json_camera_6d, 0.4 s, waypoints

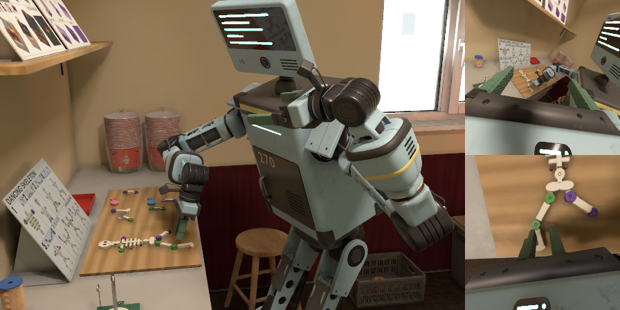R -175 258 1524, -27 94 18, -27 -26 93, 26. L 82 -102 1010, -70 -2 72, 64 -46 61, 110. Base. Camera 1528, -2 -96 -27
{"right": {"position": [-0.175, 0.258, 1.524], "rotation": [-0.922, -0.202, -0.330, -0.274, -0.260, 0.926], "gripper": 0.026}, "left": {"position": [0.082, -0.102, 1.010], "rotation": [-0.316, -0.887, -0.336, 0.643, -0.461, 0.612], "gripper": 0.110}, "base": [0.000, 0.000, 0.000]}

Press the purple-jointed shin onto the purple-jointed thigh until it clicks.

{"right": {"position": [-0.228, 0.224, 1.580], "rotation": [-0.914, -0.316, -0.255, -0.172, -0.267, 0.948], "gripper": 0.030}, "left": {"position": [0.082, -0.102, 1.010], "rotation": [-0.316, -0.887, -0.335, 0.643, -0.460, 0.613], "gripper": 0.110}, "base": [0.000, 0.000, 0.000]}
